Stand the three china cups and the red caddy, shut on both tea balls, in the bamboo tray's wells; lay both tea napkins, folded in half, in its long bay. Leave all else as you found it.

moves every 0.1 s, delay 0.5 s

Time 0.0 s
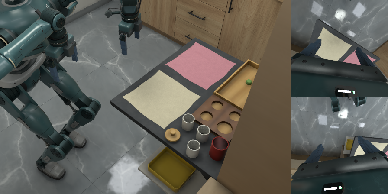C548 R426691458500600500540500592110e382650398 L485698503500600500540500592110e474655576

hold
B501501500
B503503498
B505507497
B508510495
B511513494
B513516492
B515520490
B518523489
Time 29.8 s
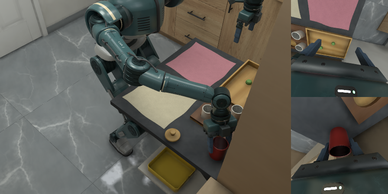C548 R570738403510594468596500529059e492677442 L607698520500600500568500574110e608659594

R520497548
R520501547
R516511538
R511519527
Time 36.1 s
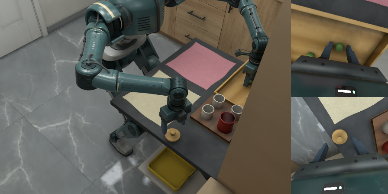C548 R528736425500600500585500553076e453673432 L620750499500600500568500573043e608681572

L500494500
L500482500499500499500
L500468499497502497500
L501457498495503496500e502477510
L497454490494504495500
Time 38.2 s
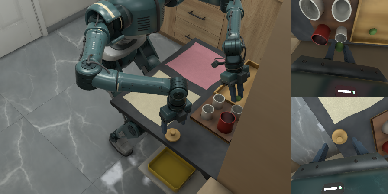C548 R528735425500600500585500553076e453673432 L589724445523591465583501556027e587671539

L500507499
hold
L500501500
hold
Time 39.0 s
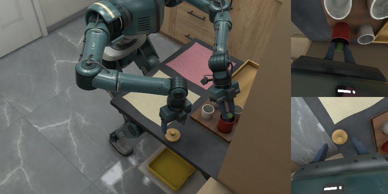C548 R528735425500600500585500553076e453673432 L581729432526586457585500553027e577675530

hold
L500493500501499500500
L500481501502499501500
L507479510505497504500
L522487526508495507500
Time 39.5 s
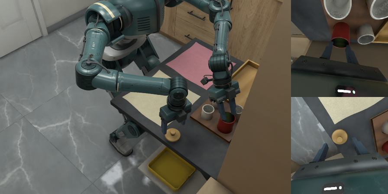C548 R528736425500600500585500553076e453673432 L581729432526586457585500553044e577675530

L533496537511493509500
L537500542512493510500e522496518
L536502543512493510500
L536501542511493509500
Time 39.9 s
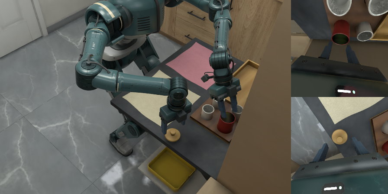C548 R528735425500600500585500553076e453673432 L582723434525589461584500555044e577672530

L535503542512492509500
L534506540512492510500
L529514535511494509500
L522525526507496505500
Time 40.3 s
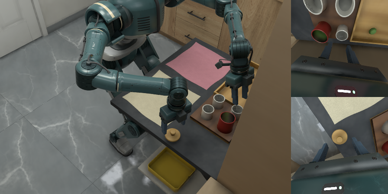C548 R528736425500600500585500553076e453673432 L597722452515597479577502563044e587670538

L513527515504497502500e504509505
L506522507e502506501
L502512501e501507501
Re500495500 L500507500e500505500
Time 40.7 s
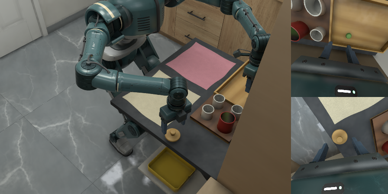C548 R528735425500600500585500553076e453673432 L612726469502600496570501572044e592673544

L500504500500500500500
R500501500
hold
hold
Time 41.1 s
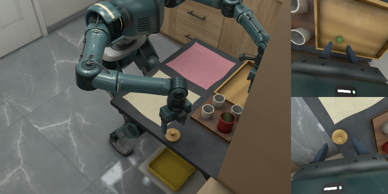C548 R528735425500600500585500553076e453673432 L615735473500600500568500573044e594677545

hold
L500511500
L500523500
L500528500
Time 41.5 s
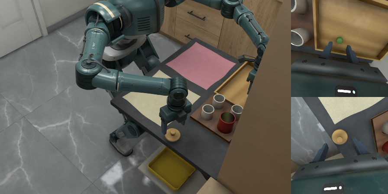C548 R528736425500600500585500553076e453673432 L615736473500600500568500573044e594678545

L500525500
L500518500
L500510500
L500504500
hold
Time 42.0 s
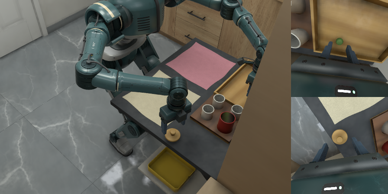C548 R528736425500600500585500553076e453673432 L615742473500600500568500573044e593682545

hold
L500500500500500500480
hold
hold
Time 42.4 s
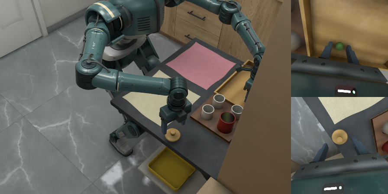C548 R528736425500600500585500553076e453673432 L615749473500600500568500573044e593685544

hold
hold
hold
L500498500
L500488500499501499500
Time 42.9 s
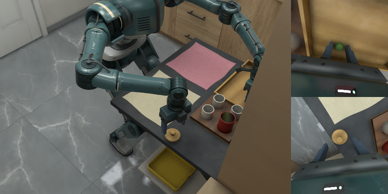C548 R528736425500600500585500553076e453673432 L615749473500600500568500573030e593685544

L501475499497502498500
Re501500500 L501462498495503496500e511476514
L499453496493504494500
L490456486491506493500
L480466475490507492500
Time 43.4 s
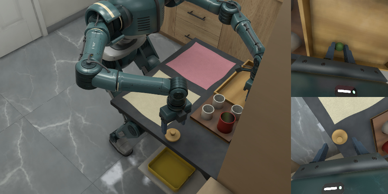C548 R528736425500600500585500553076e453673432 L615748473500600500568500573027e594684545

L471481466490506492500
L466492462491505493500
L465499460492505493500e481496478
L465500460492505493500
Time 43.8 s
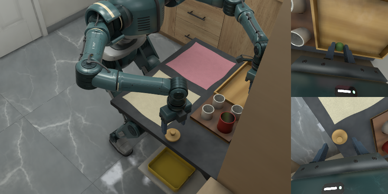C548 R528736425500600500585500553076e453673432 L615731471508599491572501569027e597674550

L465499460491505493500
L465500461491506494500
L469503465492505494500
L474507471493504495500
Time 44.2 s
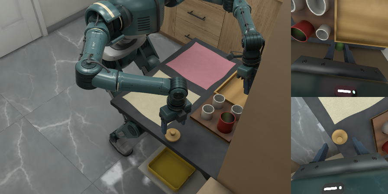C548 R528736425500600500585500553076e453673432 L602723456517596476578502562027e592671543

L484511482496503497500
L494511493
L499509499
L500505500
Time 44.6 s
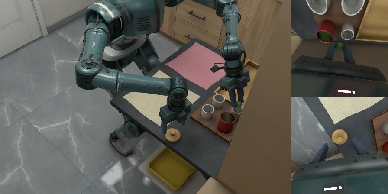C548 R528736425500600500585500553076e453673432 L587723439524590463583501555027e581672533

hold
hold
L500500500
hold
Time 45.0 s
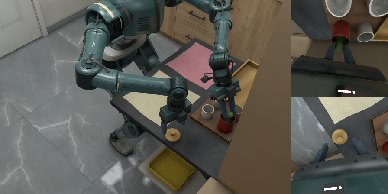C548 R528736425500600500585500553076e453673432 L581728433526587458585500553027e577676530

hold
R500509501500500500466 L500500500500500500518
R500518501
R500521500
R500519500 L500499500
R500513500 L498494503501503500500e502492501
R500507500 L494490507503506500500
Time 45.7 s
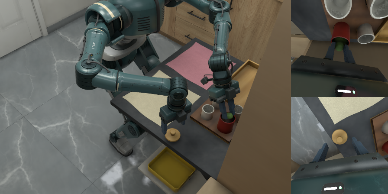C548 R528736425500600500585500553076e453673432 L581729432526587458585500553027e577676530

R500503500 L487493516505511499500
L481498525506515499500
L478500529507517499500
L477501530508517500500
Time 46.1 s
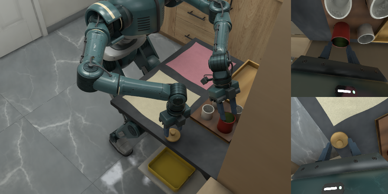C548 R528745425500600500585500553043e454676432 L581728433526587458585500552045e578674530

L477502530508517500500
L478501530508517499500e510492511
L477500529508517499500
L477501529508517499500
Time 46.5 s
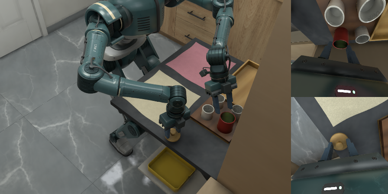C548 R528746425500600500585500553042e454677432 L575726441520589460593495536045e584671536

L478501530508517500500
L478501530508517500500
L478501529508516499500
L478501530508516499500e502493504
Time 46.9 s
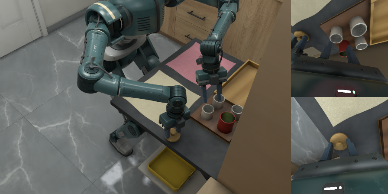C548 R528746425500600500585500553042e454677432 L565726454511594467599491510045e589669541

L478500530508517499500
L478500530508517499500
L478501530508517500500
L479501529508517500500
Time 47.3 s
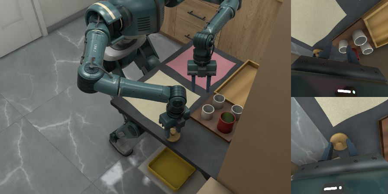C548 R528746425500600500585500553042e454677432 L555726467505597476598491483045e592668544

L480503528508517499500
L482506526507516499500
L485514522506513500500
L488521517504508500500e498507496
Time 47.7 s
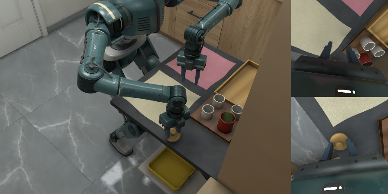C548 R528746425500600500585500553042e454677432 L545727480501599486590493458045e592666545

L493521510502504500500
L497516504
L499510501
L499505500
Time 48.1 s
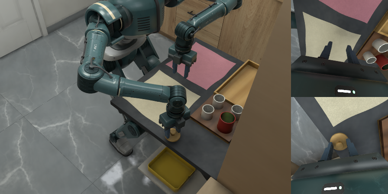C548 R528746425500600500585500553042e454677432 L536728492500600497577498436045e591668544

L500502500
hold
hold
hold
